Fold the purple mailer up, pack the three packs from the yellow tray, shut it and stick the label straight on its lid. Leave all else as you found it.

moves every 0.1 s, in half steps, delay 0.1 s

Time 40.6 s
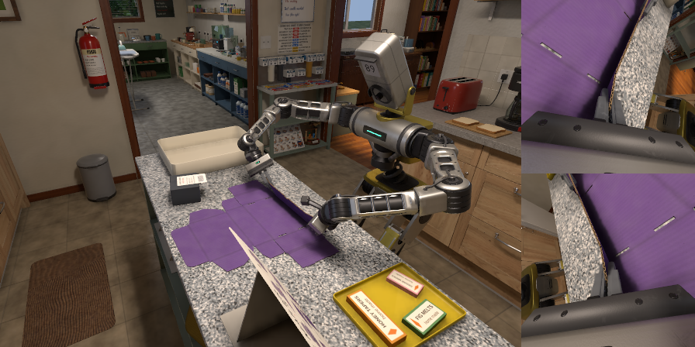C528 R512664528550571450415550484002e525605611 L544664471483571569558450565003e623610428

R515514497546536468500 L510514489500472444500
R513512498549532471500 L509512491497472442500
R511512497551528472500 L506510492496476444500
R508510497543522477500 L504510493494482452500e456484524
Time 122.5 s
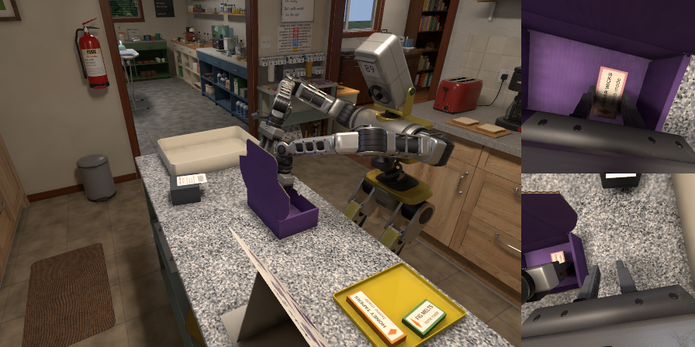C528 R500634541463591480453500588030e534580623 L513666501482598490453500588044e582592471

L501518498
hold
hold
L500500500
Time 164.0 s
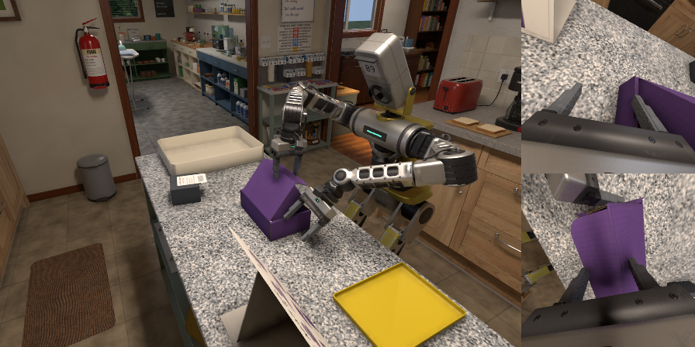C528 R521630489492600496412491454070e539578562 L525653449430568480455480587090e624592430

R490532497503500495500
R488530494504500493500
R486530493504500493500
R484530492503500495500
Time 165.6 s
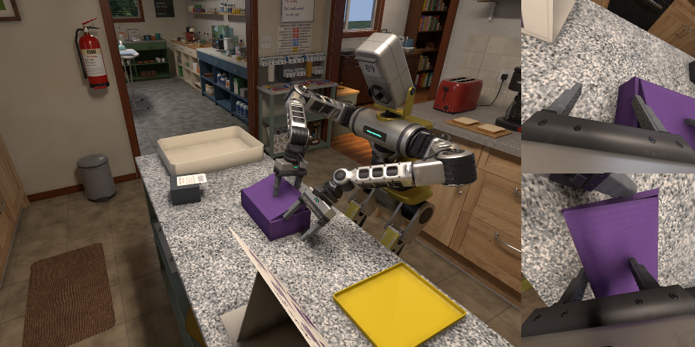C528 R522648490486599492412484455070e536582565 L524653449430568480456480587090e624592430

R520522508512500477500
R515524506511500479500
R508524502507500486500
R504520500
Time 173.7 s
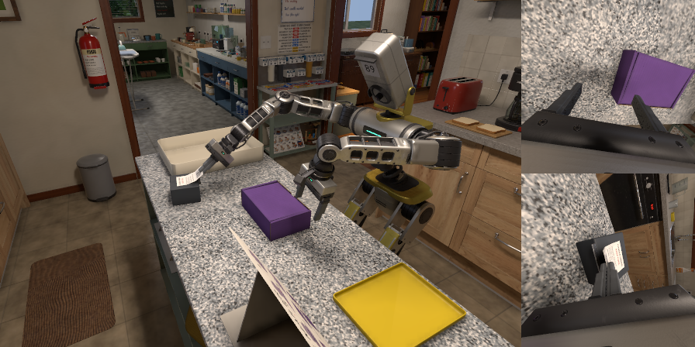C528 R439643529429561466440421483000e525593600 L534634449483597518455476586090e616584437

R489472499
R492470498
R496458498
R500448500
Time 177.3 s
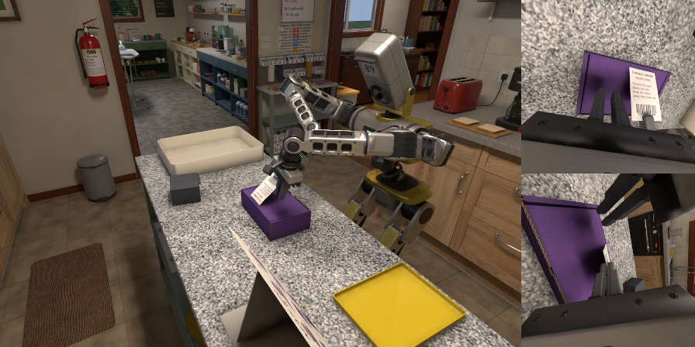C528 R514635495437561453445421472000e533575586 L513638474483597519456476587012e592586456

R516526508 L464510547
R514526507e499502493 L464510547
R514526507e500502491 L465512545
R512526506e495512493 L470520545
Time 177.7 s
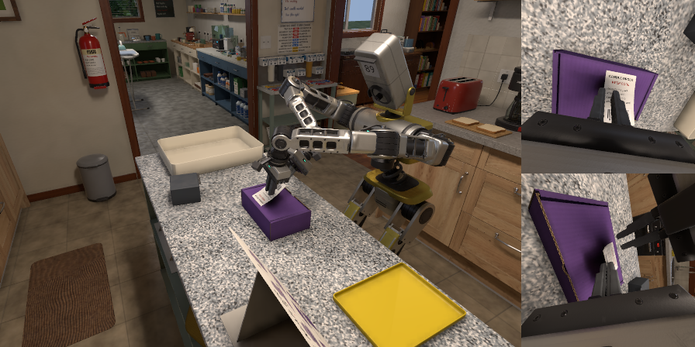C528 R517641496437561453445421472000e532576584 L505641484483597519456476586012e585590467

R509528505e493518492 L474526545
R506524501e495514493 L480526535
R504516502e498508495 L485522524
R502508501 L494522512
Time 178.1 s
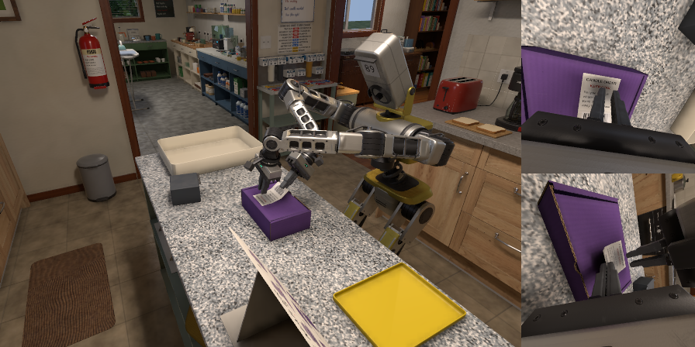C528 R519646497437561453445421472000e531579583 L500646493483597519456476586012e580594474

R502504501 L498526504
L500528500
L500524500
L500514500
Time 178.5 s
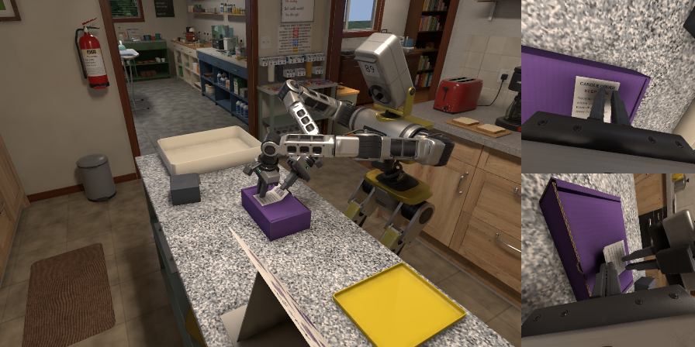C528 R519647497437561453445421472000e531579583 L499651494483597519456476586012e580596474

L500512500500502500500
hold
hold
R500500500500502500512
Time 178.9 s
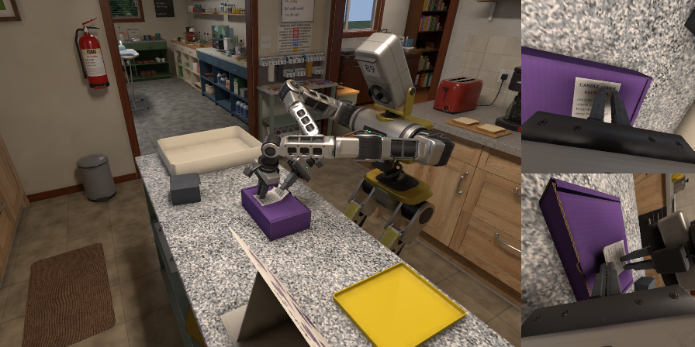C528 R519647497436561453445421472000e531580583 L499651494483597518457476587012e580596474

hold
R500500500500500500500
hold
hold
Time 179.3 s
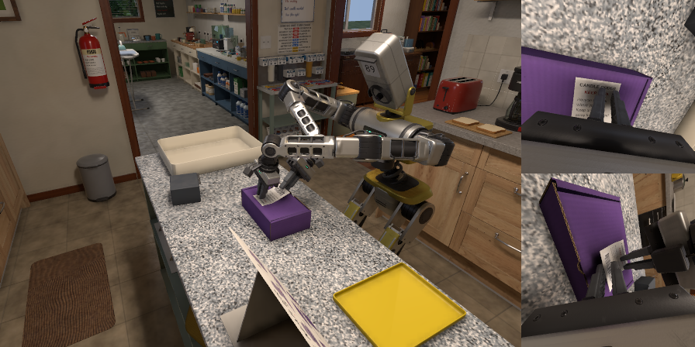C528 R519647497436561453445421473012e531580583 L499651494483597518457476587012e580596474

R498496499
R500492500
R510486507
R519480515
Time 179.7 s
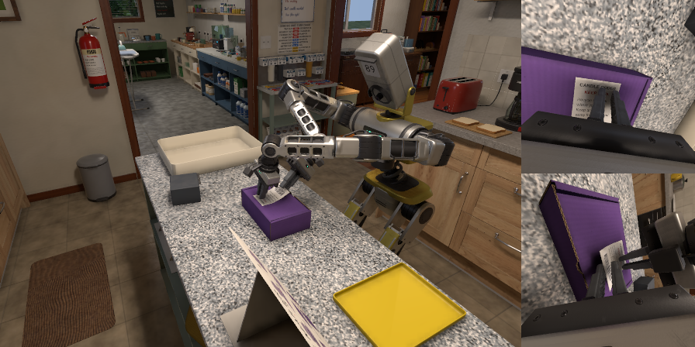C528 R520645498436561453445421473012e531578583 L499651494483597518457476587012e580596474

R525478517
R521478525501500498500 L500508500
R503484551506500489500 L500492500
R484488578509500482500e503484594 L504478502
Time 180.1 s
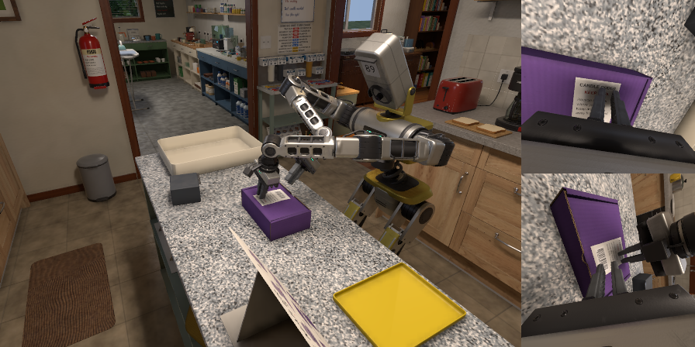C528 R524641505438564454443423471012e532575591 L499651494483597519457476587012e580596474

R479492584510500480500e507488603 L527480514
R483492577510500480500e510496593 L551494524
R484494570509500482500e513504588 L544510519
R484494570508500484500e517508581 L520520510
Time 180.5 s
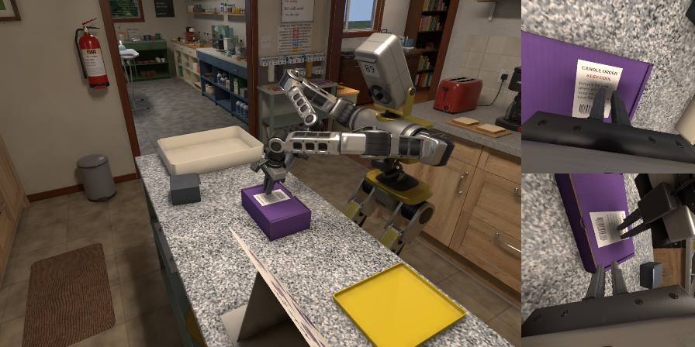C528 R520639522448575459432435466012e534574612 L507649497483597518457476587012e585590466

R486496562508500484500 L503522504
R488496550506502488500 L500516500
R491496534505502491500 L498512499
R493498521503500495500
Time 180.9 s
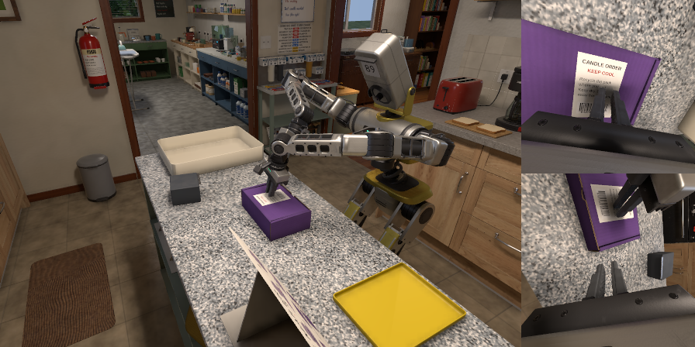C528 R517638534456581462426443464012e537576625 L507652498483597519457476587012e585591465

R494500511502500496500 L498498499
L500482500
L524478510
L556490527
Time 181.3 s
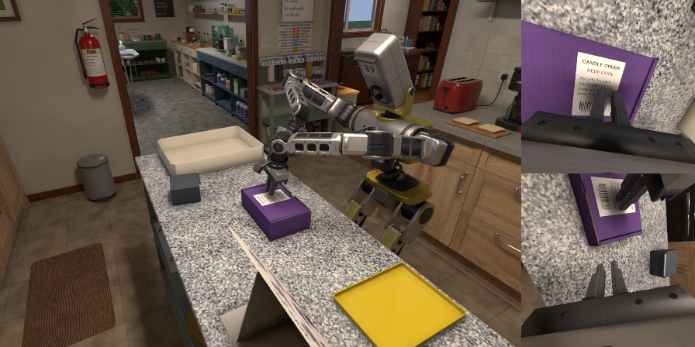C528 R516638535457582463425444463012e537577626 L509649499483597519457476587012e586589464

L551508524
L521518511
L502522501
L500518500
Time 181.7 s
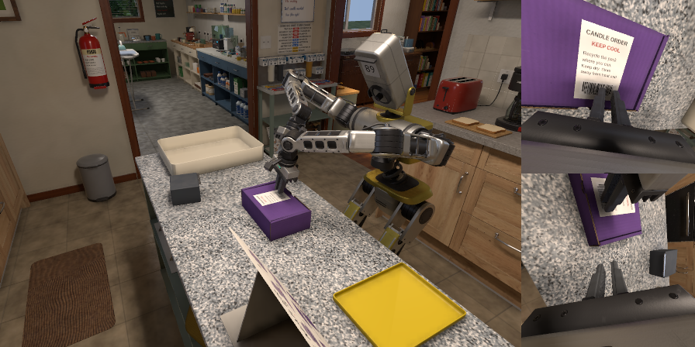C528 R516638535457582463425444463012e537577626 L516652502483597519457476587012e589587460

L500490500
L500462500
L497458501
L500480500
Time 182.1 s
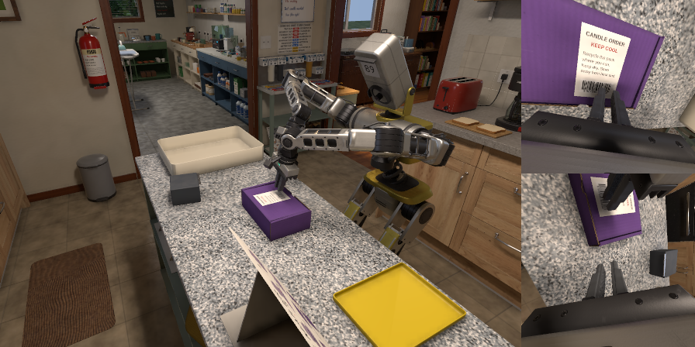C528 R516638535457582463425444463012e537577626 L516647502483597519457476587012e589585461

hold
hold
R500500500500500500540 L515476476500500500540
R500500500500500500540 L530454450500500500540
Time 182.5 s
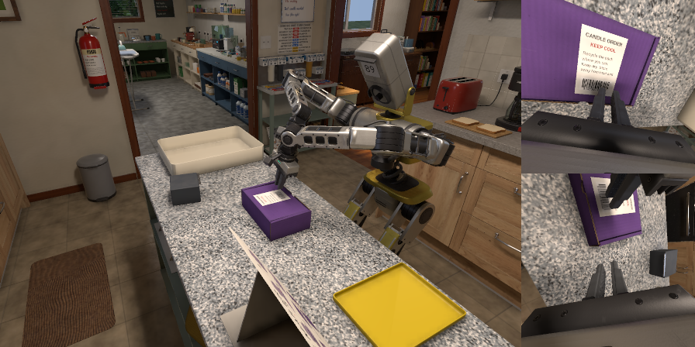C528 R516638535457582463425444463027e537577626 L517644500483597518457476587017e591583459

R500500500502500501533 L542456436500500500540
R500500500 L549470433500500500512e554476452
R500500500500500500500 L549474431
L551474432
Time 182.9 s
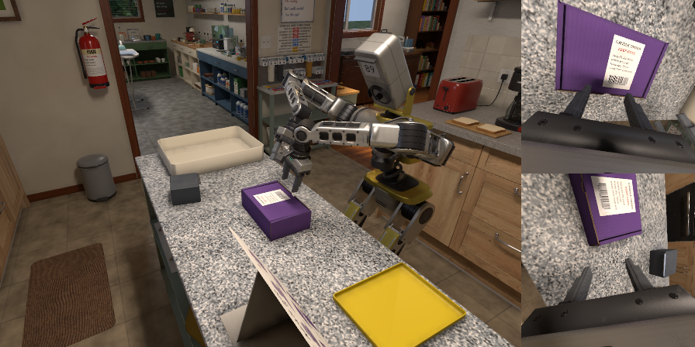C528 R516638535457582463426444463060e537577626 L527636486482597519457475587060e603578449

L550474434
L548476435
L540480444
L530484459
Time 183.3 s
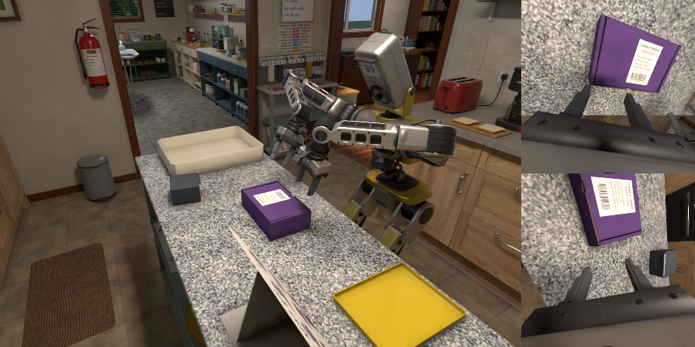C528 R517638535457582463426444463060e537577626 L536631473482597519457475587060e613578441

L516492479
hold
hold
hold
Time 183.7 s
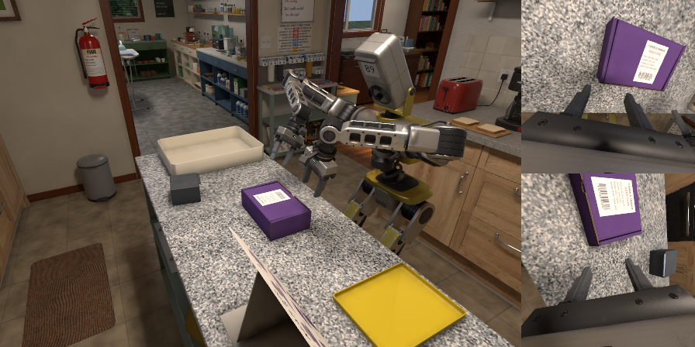C528 R516638535457582463426444463060e537577626 L539629469483597519457476587060e618578438

hold
hold
hold
hold
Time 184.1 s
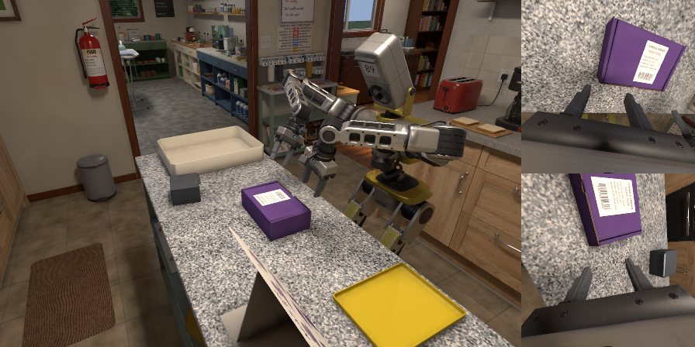C528 R517638535457582463426444463060e537577626 L539629469483597519457476587060e618578439

hold
hold
hold
hold
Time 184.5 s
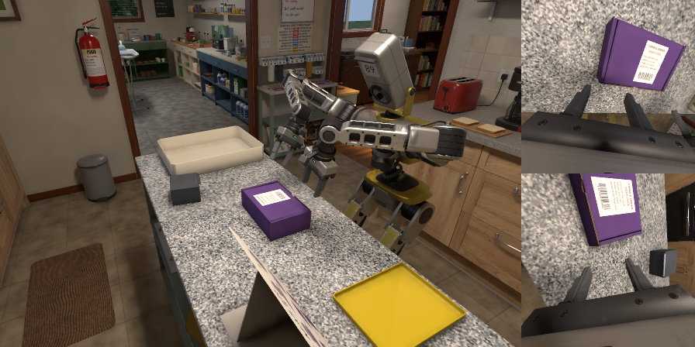C528 R517638535457582463426444463060e537577626 L539629469483597519457476587060e618578439

done
